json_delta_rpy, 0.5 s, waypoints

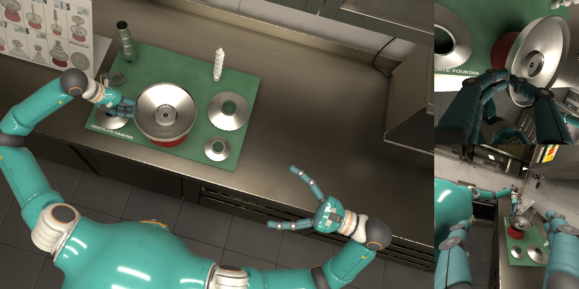R 318 -300 1210, 9 99 -7, 95 -7 31, 126, tips 0 -75 146, 12 74 147, -12 74 147. L 488 204 999, 18 -50 -84, 30 -79 54, 0, tips 0 9 144, 12 -6 145, -12 -5 145. Base. Camera 84 -125 2090, 33 3 -94, 30 -95 8

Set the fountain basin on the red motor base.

{"right": {"position": {"x": -0.2, "y": -0.1, "z": 0.0}}, "left": {"position": {"x": -0.6, "y": -0.3, "z": -16.3}, "rotation": {"roll": -0.6, "pitch": -0.2, "yaw": 0.0}, "thumb": {"thumb_x": 0.0, "thumb_y": -33.1, "thumb_z": -24.0}, "index": {"index_x": 0.0, "index_y": 24.0, "index_z": -13.0}, "middle": {"middle_x": 0.0, "middle_y": 24.0, "middle_z": -13.1}}}
